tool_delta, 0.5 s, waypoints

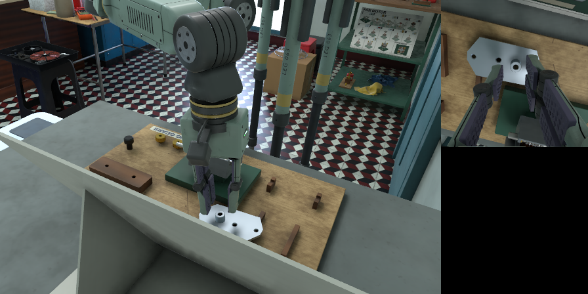R 18 373 417, 10 99 -5, -96 11 27, 28. Camera 437, 3 55 83, 100 -5 0

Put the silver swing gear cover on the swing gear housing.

R499501524499500500500
